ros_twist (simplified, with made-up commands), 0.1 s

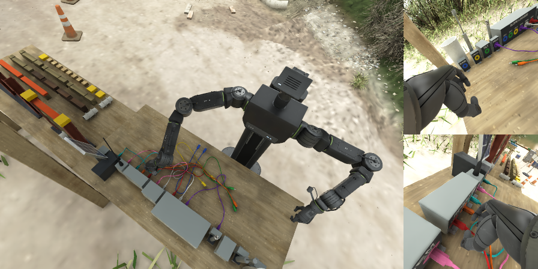R 628 -411 64, 30 16 -94, 6 -99 -15, 14, tips 14 21 91, 14 59 92, 5 37 60, -8 34 53, -18 33 48. L 388 350 173, -2 -26 -97, -100 9 0, 15, tips 14 -20 90, 14 -59 91, 5 -36 62, -8 -34 55, -18 -33 50. Base. Camera 845 -17 1182, -47 -23 -85, -56 82 9

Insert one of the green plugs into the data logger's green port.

right_twist: {linear: {x: -0.118, y: 0.112, z: 0.040}, angular: {x: -0.05, y: -0.02, z: 0.51}}
right_gripper: {position: 0.015}
right_thumb: {thumb_x: 0.000, thumb_y: 0.000, thumb_z: 0.000}
right_index: {index_x: 0.000, index_y: 0.000, index_z: 0.000}
right_middle: {middle_x: 0.000, middle_y: 0.000, middle_z: 0.000}
right_ring: {ring_x: 0.001, ring_y: -0.005, ring_z: 0.013}
right_little: {little_x: 0.000, little_y: 0.000, little_z: 0.000}
left_twist: {linear: {x: 0.000, y: 0.000, z: 0.000}, angular: {x: 0.00, y: 0.00, z: 0.00}}
left_gripper: {position: 0.016}
left_thumb: {thumb_x: 0.000, thumb_y: 0.000, thumb_z: 0.000}
left_index: {index_x: 0.000, index_y: 0.000, index_z: 0.000}
left_middle: {middle_x: 0.000, middle_y: 0.000, middle_z: 0.000}
left_ring: {ring_x: 0.000, ring_y: 0.000, ring_z: 0.000}
left_little: {little_x: 0.000, little_y: 0.000, little_z: 0.000}
cmd_vel: {linear: {x: 0.000, y: 0.000}, angular: {z: 0.00}}
